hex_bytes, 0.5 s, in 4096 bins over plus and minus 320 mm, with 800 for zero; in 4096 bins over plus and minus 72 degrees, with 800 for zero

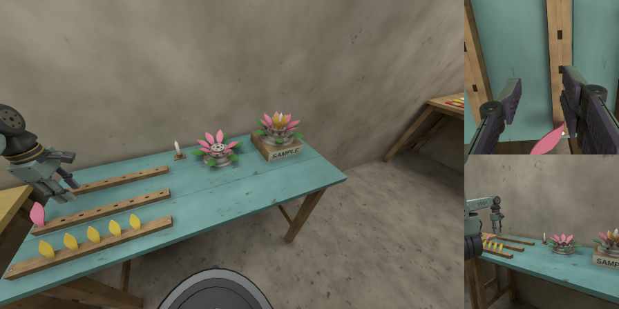R -517 409 297, 1 100 0, 27 0 -96, 40. Base. Camera 1349, 0 65 76, 100 0 0

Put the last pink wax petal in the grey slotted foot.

7688058008048071CDA9A800800800
